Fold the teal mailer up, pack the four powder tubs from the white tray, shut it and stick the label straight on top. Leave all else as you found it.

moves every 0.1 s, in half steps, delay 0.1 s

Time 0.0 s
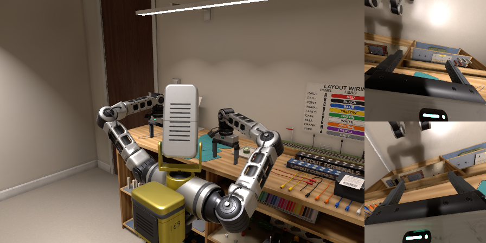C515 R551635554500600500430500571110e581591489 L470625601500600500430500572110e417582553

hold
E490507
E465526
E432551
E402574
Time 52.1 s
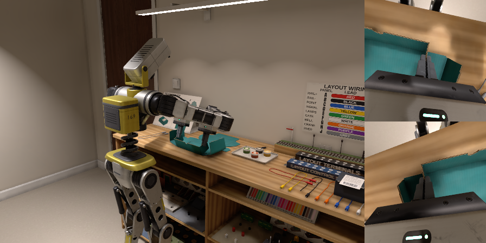C515 R533652651472593475431499573002e553598593 L494651691474593473430501572002e438591715

R508526509472498526500e481502559 L507530510475502529500
R505528506477498522500e483494555 L504530507479500525500
R500522497496500501500e500492508 L496524498497500506500
R490514490515500481500 L488516490518502484500
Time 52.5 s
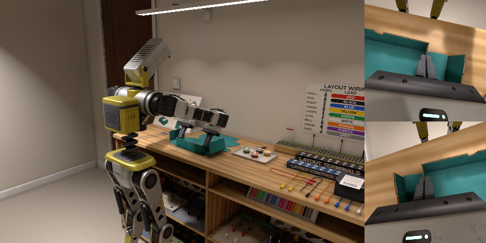C515 R535653653459582461431499572002e550597603 L496653693460582460430501572002e447593708

R486510485525500471500 L482512487528500474500
R485508484526500473500 L482512487528500474500
R486510485525502474500 L482512487526500475500
R486510485525502474514 L482512487525500474514e455490525
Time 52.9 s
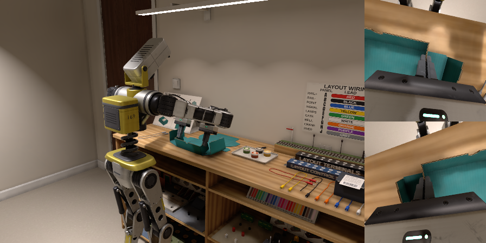C515 R533652650476594478431499572002e554595593 L494651691477595477431500572002e438591715

R486510485525502474500 L483512488525498474500
R486508485525504474530 L488502490524496473518
R486500485526504475500 L486496488522496471500
R489492485525502477504 L486490488522496474504
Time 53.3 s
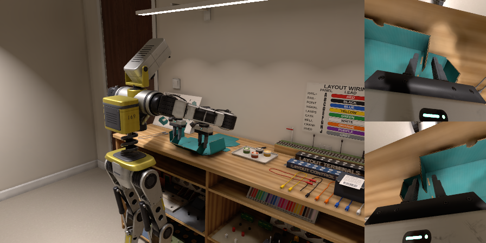C515 R530653647497600499432499573034e556594580 L490652688500600497429502571034e426589720

R493456493517500486500 L492456494513500482500
R503420503509498495506e510462490 L504420504505504490505
R531420518504496499500e510458502 L520420530
R555442533503496500505 L535442555499502499505
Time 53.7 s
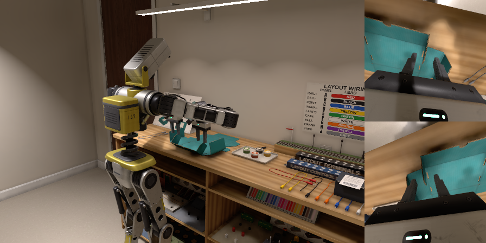C515 R531639648504600509431497572044e558588577 L491639690509600504430504571043e423583722

R578470542 L547470574499502499500
R586490548501500501504 L552490585499502499505e516490496
R590500550503500503500 L555500588499500499500e521494494
R593502550501500501505 L554502590499500499505e527496491
